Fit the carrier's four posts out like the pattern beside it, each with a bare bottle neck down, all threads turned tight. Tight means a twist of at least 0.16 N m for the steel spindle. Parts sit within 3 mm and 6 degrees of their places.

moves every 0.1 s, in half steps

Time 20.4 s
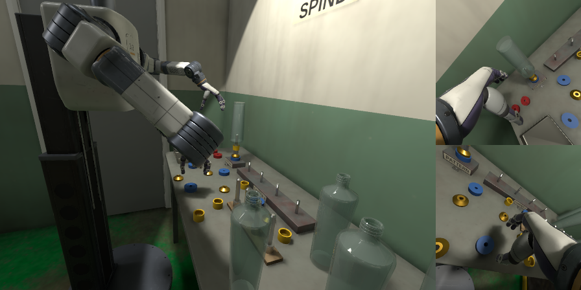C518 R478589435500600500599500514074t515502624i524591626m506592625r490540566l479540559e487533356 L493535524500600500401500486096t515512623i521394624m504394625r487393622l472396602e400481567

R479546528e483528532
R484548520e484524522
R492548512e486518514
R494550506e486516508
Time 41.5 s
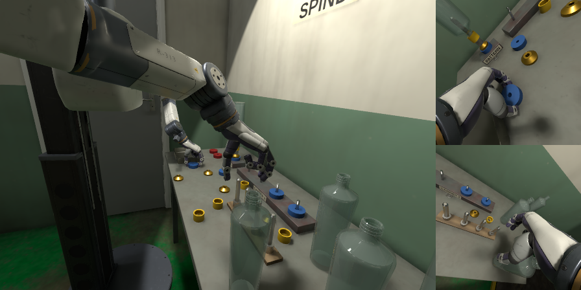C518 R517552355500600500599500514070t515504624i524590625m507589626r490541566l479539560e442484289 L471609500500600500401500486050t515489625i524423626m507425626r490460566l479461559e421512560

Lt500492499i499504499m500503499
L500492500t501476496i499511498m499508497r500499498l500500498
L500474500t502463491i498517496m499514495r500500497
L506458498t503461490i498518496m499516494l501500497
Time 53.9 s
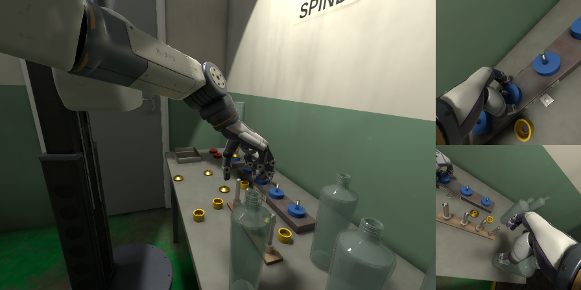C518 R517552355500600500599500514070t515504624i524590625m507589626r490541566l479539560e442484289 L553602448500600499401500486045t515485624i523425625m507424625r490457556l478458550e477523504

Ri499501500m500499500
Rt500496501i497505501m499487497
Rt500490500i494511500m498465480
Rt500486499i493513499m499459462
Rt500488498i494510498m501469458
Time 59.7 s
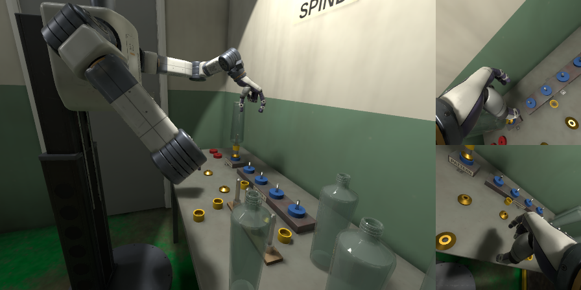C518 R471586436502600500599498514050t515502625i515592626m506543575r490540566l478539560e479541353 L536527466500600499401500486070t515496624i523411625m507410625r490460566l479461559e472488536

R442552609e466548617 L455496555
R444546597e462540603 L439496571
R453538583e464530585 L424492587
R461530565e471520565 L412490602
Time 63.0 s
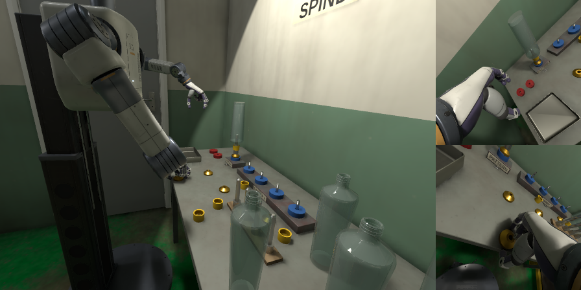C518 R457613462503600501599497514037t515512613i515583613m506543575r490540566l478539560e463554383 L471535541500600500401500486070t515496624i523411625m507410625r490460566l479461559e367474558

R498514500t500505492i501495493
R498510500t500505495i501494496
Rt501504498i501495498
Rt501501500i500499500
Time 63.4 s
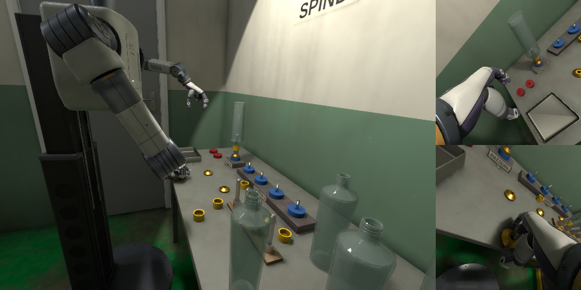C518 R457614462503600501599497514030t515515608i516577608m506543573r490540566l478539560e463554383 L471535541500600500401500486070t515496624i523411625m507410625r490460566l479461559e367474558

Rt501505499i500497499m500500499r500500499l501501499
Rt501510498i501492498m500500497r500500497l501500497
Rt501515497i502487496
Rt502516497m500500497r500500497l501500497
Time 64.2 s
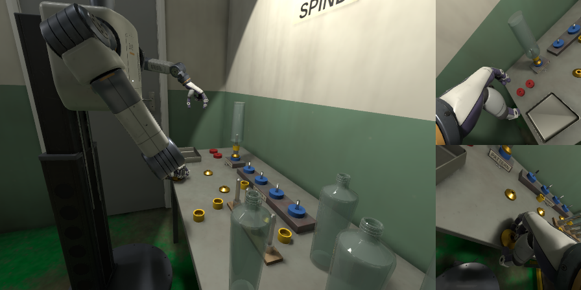C518 R456614462502600501599498514026t516518607i516574607m506543567r490540560l479539555e462554383 L471535541500600500401500486070t515496624i523411625m507410625r490460566l479461559e367474558

Rm500500497l500500498
Rm500500497r500501497l500501498
R508490500
R508472500
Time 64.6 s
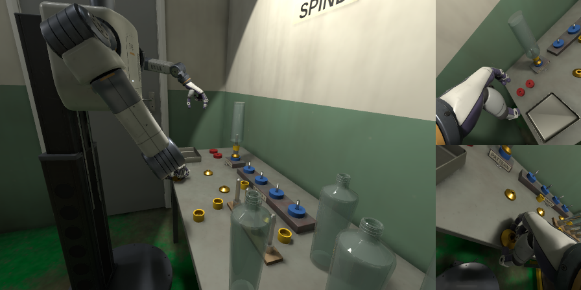C518 R456613462502600500599498514026t516518608i516574607m506543564r490541558l479540552e462554382 L471535541500600500401500486070t515496624i523411625m507410625r490460566l479461559e367474558

R512456500500500500500m500501499r500501499l500501499
R514450502e522486502
R524456502e526484502
R536468507i502485494m500501500r499501499l500501499e526484502
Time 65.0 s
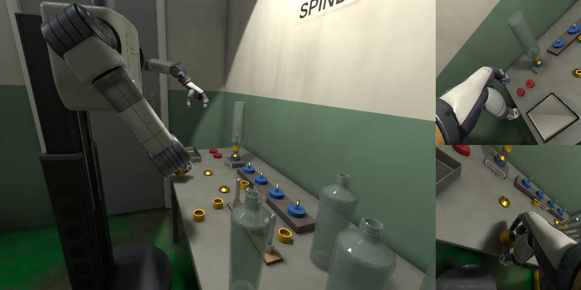C518 R460605463502600501599498514025t516520606i516575609m506544563r490541557l478541551e466552382 L471535541500600500401500486070t515496624i523411625m507410625r490460566l479461559e367474558

R552478507e526484498
R572480511e532478497
R592478512500500502500t502513497r500501499e540472495
R612474516e548464497
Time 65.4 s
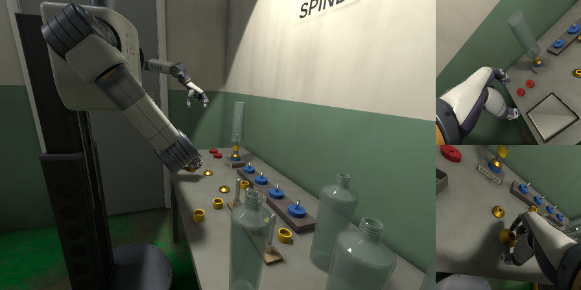C518 R474601465501600500599499514024t516521606i516575609m506545563r490542556l478542551e472549382 L471535541500600500401500486070t515496624i523411625m507410625r490460566l479461559e367474558

R628470516e552458497
R636466520500500500500e550456501
R638464520e546454505
R640464521500500502500e544454511
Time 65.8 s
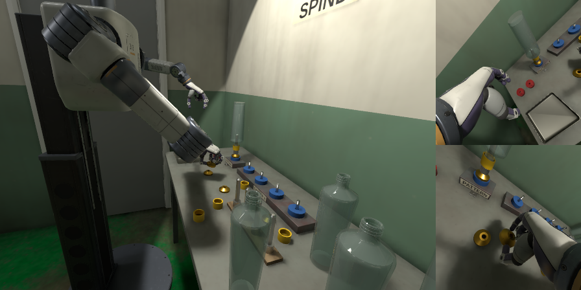C518 R499595469501600500599499514024t517521606i516575609m506545563r490543556l478542551e481541382 L471535541500600500401500486070t515496624i523411625m507410625r490460566l479461559e367474558

R640464519t500512498i503484493e542452515
R638466518e538454521
R632466518e532454527
R624468518e525456530
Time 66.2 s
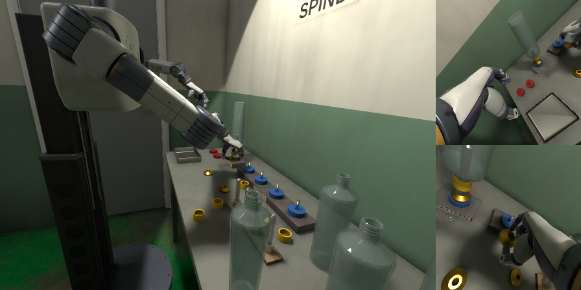C518 R524589472499600500599501514025t516520606i516575609m506545563r490543556l478542551e488532386 L471535541500600500401500486070t515496624i523411625m507410625r490460566l479461559e367474558

R606472516500500500500e523456530
R584478512e523456528
R564486509e520460524
R548496505e510474520
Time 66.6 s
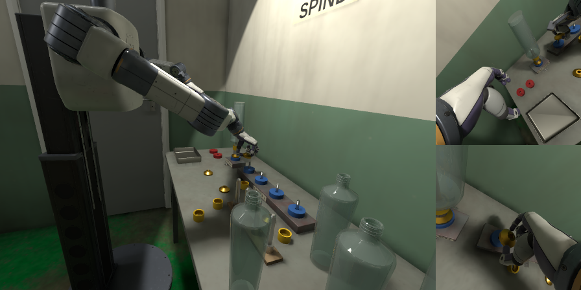C518 R538586475499600499599501514025t516520606i516575609m506545563r490543556l478542551e492524391 L471535541500600500401500486070t515496624i523411625m507410625r490460566l479461559e367475558

R534512505e500490518
R518530502
R508534500
R500522500
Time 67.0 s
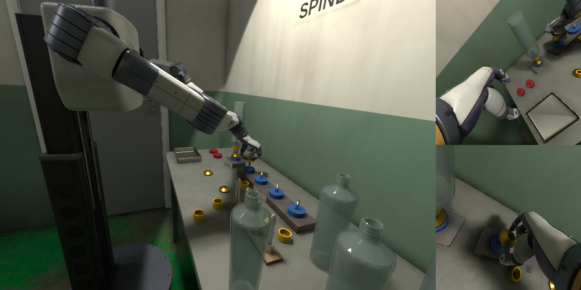C518 R543591475499600499599501514025t516520606i516575609m506545563r490543556l478542551e492523395 L471535541500600500401500486070t515496624i523411625m507410625r490460566l479461559e367474558

hold
R500500500
hold
hold
R498500496506500498500
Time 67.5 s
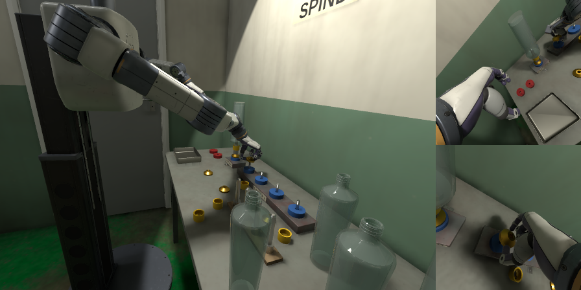C518 R543591475500600500599500514025t516520606i516575609m506545563r490543556l478542551e491524395 L471535541500600500401500486070t515496624i523411625m507410625r490460566l479461559e367474558

R494500492510500498500
R494504490
R496508496
R498514500
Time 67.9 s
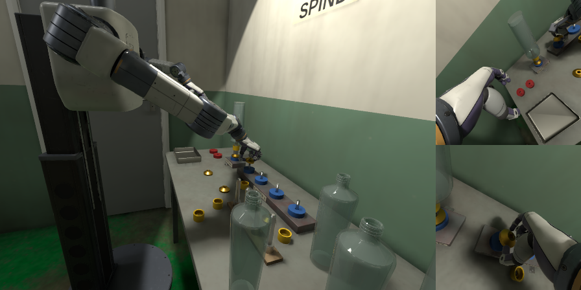C518 R543592474500600504599499514025t515520607i516575609m506545563r490543556l478542551e491525391 L471535541500600500401500486070t515496624i523411625m507410625r490460566l479461559e367474558

R500518502
R498528502t502511498i502487494
R498532502
R496542500t503513497i502489496
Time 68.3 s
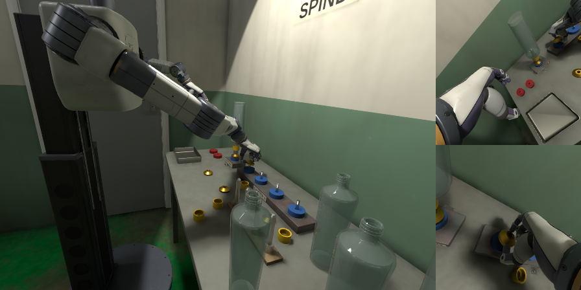C518 R543595474501600505599498514021t515521607i518569603m506545563r490543556l478542551e490526392 L471535540500600500401500486070t515496624i523411625m507410625r490460566l479461559e367474558

R496548500
R496546502t503515495i500492501
R496536502t502516493i500492503
R496520502
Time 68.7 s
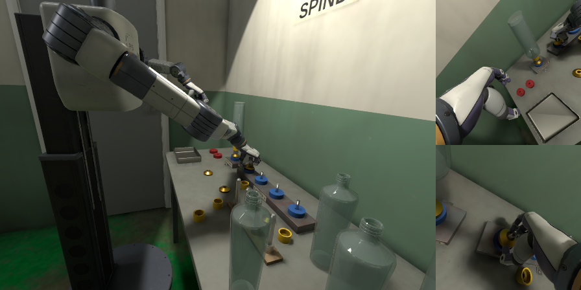C518 R543600474502600504599498514021t515521609i518568601m506545563r490543556l478542551e488529394 L471535541500600500401500486070t515496624i523411625m507410625r490460566l479461559e367474558

R496514502
hold
hold
R496494502
R496472502e514484490
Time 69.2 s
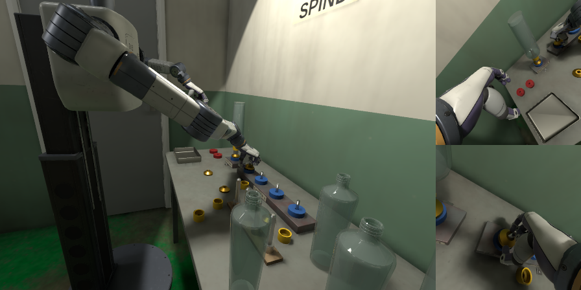C518 R543599474502600504599498514021t515521610i518568602m506545563r490543556l478542551e488529394 L471535541500600500401500486070t515496624i523411625m507410625r490460566l479461559e367474558

R496452502
R496436502
R498438502t502517490i501489498
Rt502508497i501493498
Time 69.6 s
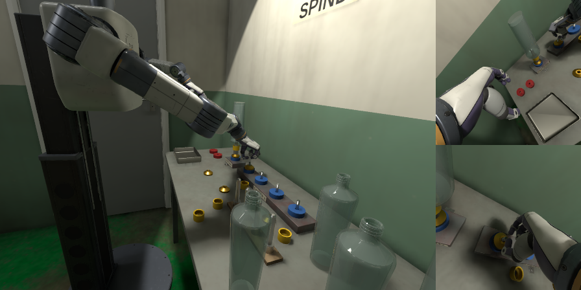C518 R542590474501600504599498514000t517537602i519558603m506545563r490543556l478542551e492525391 L471535541500600500401500486070t515496624i523411625m507410625r490460566l479461559e367474558

Rt500493504i499500504m500498511r500497510l501497509
R502504502t500493505i499500505
Rt499495504i499500504
Rt500501501i500497501
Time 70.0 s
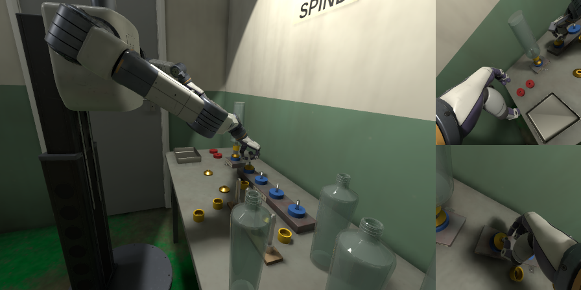C518 R543591474500600504599499514003t518532606i518558608m506543573r490540565l479539559e492525391 L471535541500600500401500486070t515496624i523411625m507410625r490460566l479461559e367475558

Rt500504500i501495500
R500500500t500504500i501495500
Rt500504500i501495500
Rt500503500i500497500
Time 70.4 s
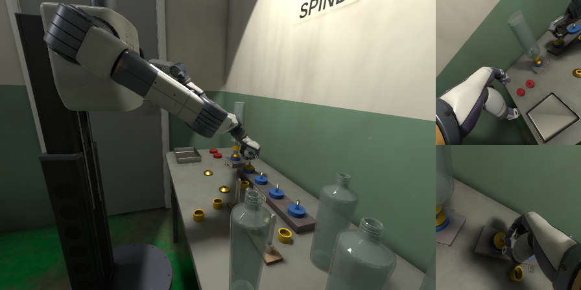C518 R542591474500600504599499514000t518537606i519552608m506543574r490540566l479539560e492525391 L471535541500600500401500486070t515496624i523411625m507410625r490460566l479461559e367474558

R500490500t500489500i498516500
R498472500t498478503i496523501
R494462500t498478511i496533515
R486466502t498478517i497526517
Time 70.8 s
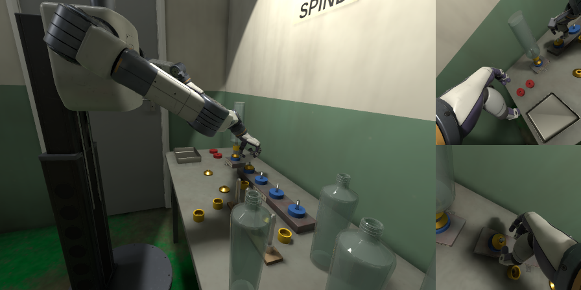C518 R542586474500600504599499514030t516517613i515580618m506543574r490540566l479539560e493524390 L471535541500600500401500486070t515496624i523411625m507410625r490460566l479461559e367474558

R472482503t501484514
R456498505t500489508i501506504
R434516507498500500500t499495502
R414526508t499498500e484526500
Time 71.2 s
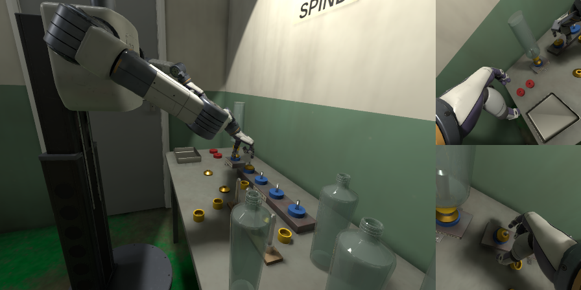C518 R533586475501600504599499514049t515503625i515591626m506543574r490540566l479539560e492525388 L471535541500600500401500486070t515496624i523411625m507410625r490460566l479461559e367475558

R390532512496500498500e478530504
R374536514e472536509
R368538516e466540515
R376536516498500500500e454552517
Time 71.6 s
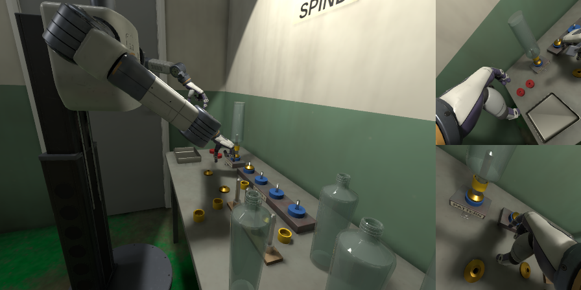C518 R513592477502600502599498514050t515502624i516591626m506543574r490540566l479539560e487532389 L471535541500600500401500486070t515496624i523411625m507410625r490460566l479461559e367474558

R394532512e448554517
R414526510498500500500
R438522507
R458524505498500500500e464532509
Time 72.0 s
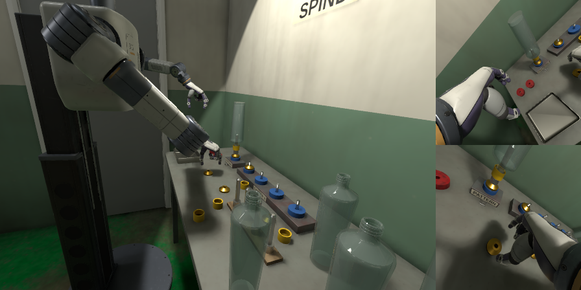C518 R495597479502600501599498514050t515502624i516591626m506543574r490540566l479539560e479540392 L471535541500600500401500486070t515496624i523411625m507410625r490460566l479461559e367474558

R474532502e462534505
R486544502e468528503
R496540500
R500524500
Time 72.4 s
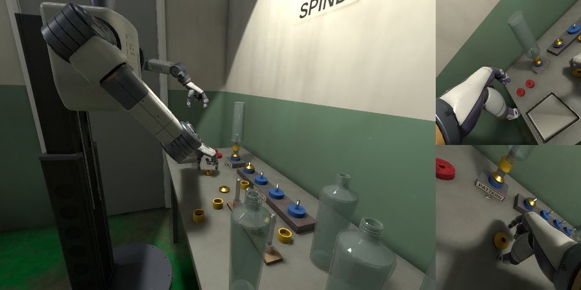C518 R492604479502600500599498514050t515502624i516591626m506543574r490540566l479539560e473545393 L471535541500600500401500486070t515496624i523411625m507410625r490460566l479461559e367475558

hold
hold
R500518500t500502499i500498497
R502534500t500506493i500497496
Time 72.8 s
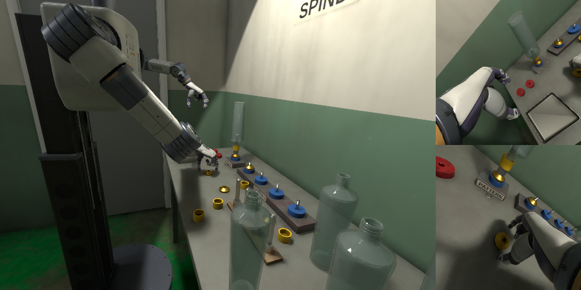C518 R492605479502600501599498514049t515503624i516590625m506543574r490540566l479539560e473545393 L471535541500600500401500486070t515496624i523411625m507410625r490460566l479461559e367475558

R502542500i500495493
R502534500t499504493i499495492e480514504
R500526500t499505491i499496492e478516502
R500522500t501506491i500496492e478516502
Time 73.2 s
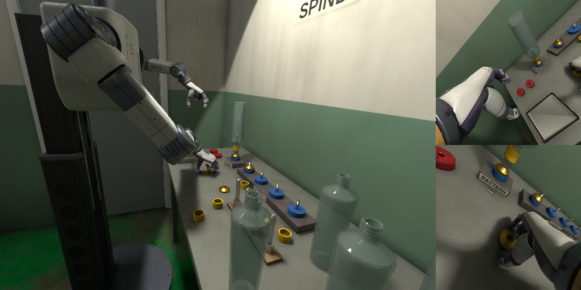C518 R492612479501600501599498514037t514511613i515583615m506543574r490540566l479539560e469548393 L471535541500600500401500486070t515496624i523411625m507410625r490460566l479461559e367474558

R502520498t502506492i501496493
Rt501506495i501495494
R500510500t501505498i501494497
R500506500t501505499i501495499
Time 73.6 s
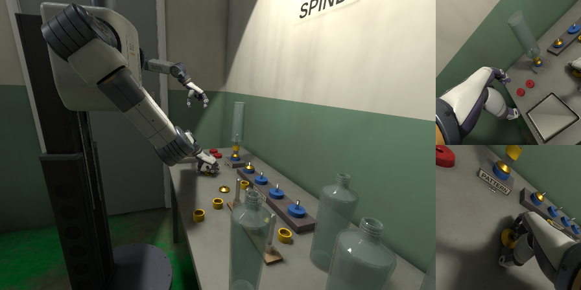C518 R492614480502600501599498514028t516517607i516577608m506543573r490540566l479539560e468549394 L471535541500600500401500486070t515496624i523411625m507410625r490460566l479461559e367475558

Rt500501500i500495500
Rt500503499i500498499
Rt500508498i501492497m500500499r500501498l500501498
R500492498t501513497i502488495m500500497r500500497l501500497
R500474498t501514497i502486495m500500497
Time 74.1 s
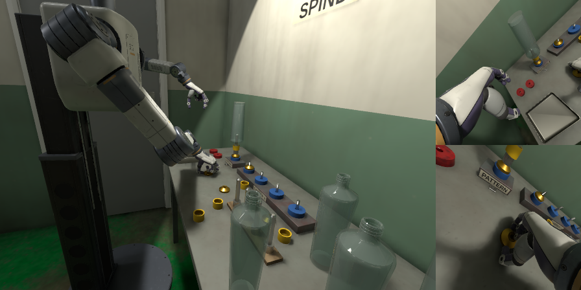C518 R492613479502600500599498514025t516519607i516575607m506543571r490540563l479539557e467549393 L471535541500600500401500486070t515496624i523411625m507410625r490460566l479461559e367475558

R504448500t501515496i502486495m500500497r500500497l501500497
R506426498m500500497r500500497
R512422494i502486496m500500497l500500498
R520436488m500500497r500500497l500500498e528482487
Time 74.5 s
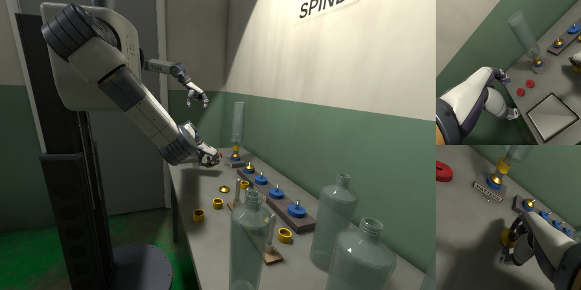C518 R494601479502600501599498514025t516519607i516575607m506543567r490540560l479539555e471547391 L471535541500600500401500486070t515496624i523411625m507410625r490460566l479461559e367475558

R530456485e528482485
R538476479m500500497r500501497l500501498e526484480
R553484471
R571484461
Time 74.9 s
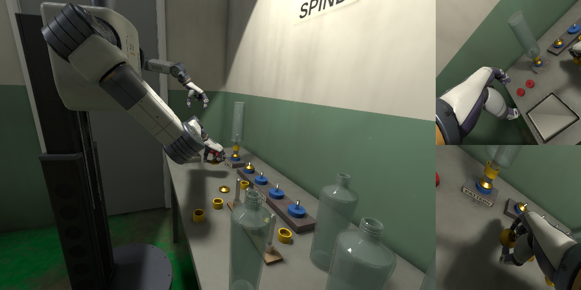C518 R502596474502600500599498514025t516519607i516575607m506543564r490541558l479540553e476544388 L471535541500600500401500486070t515496624i523411625m507410625r490460566l479461559e367474558

R593478450m500501498r500501499l500501499
R609474440e543470445
R621472434e545464443
R627470432m500501500r499501499l500501499e543460445
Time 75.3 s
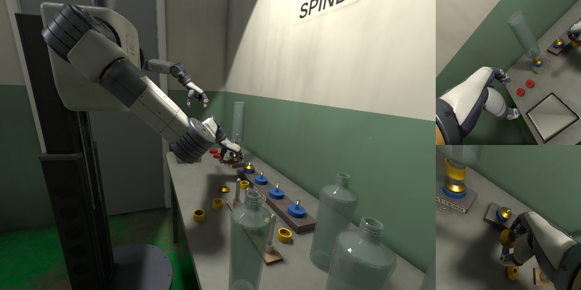C518 R522591464502600500599498514026t516519607i516575607m506544563r490541557l478541552e483539378 L471535541500600500401500486070t515496624i523411625m507410625r490460566l479461559e367475558

R625470432502502500500e537462451
R619472434e533462457
R605476442
R585480456
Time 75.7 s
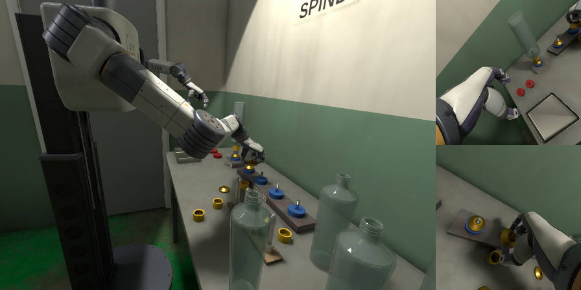C518 R544587452501600501599498513026t516519607i516575607m506545563r490542556l478542551e489533370 L471535541500600500401500486070t515496624i523411625m507410625r490460566l479461559e367475558

R563488467500500500500
R546496477
R530512483
R518530488500500500500
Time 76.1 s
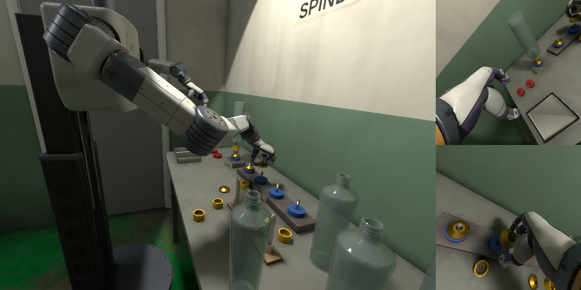C518 R552587448501600501599499513026t516519607i516575607m506545563r490542556l478542551e491530368 L471535541500600500401500486070t515496624i523411625m507410625r490460566l479461559e367475558

R506536496
hold
hold
hold
R498504498
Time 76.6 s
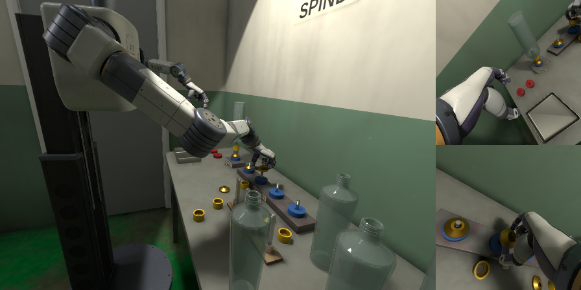C518 R553591448501600501599499514026t516519607i516575607m506545563r490542556l478542551e490532369 L471535541500600500401500486070t515496624i523411625m507410625r490460566l479461559e367475558

R498510498500500498500
R498518498
R500520500
R500524500
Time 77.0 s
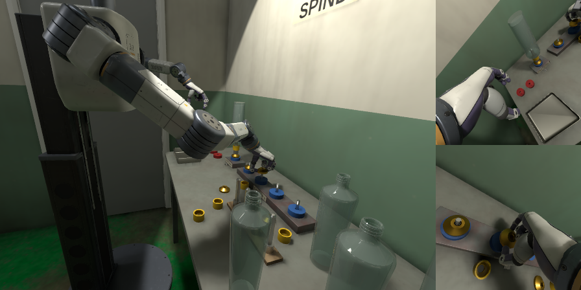C518 R552594447502600501599498514026t516519607i516575607m506545563r490542556l478542551e489533369 L471535541500600500401500486070t515496624i523411625m507410625r490460566l479461559e367475558

R500528500
R498532500
R498530500e498504510
R500524500
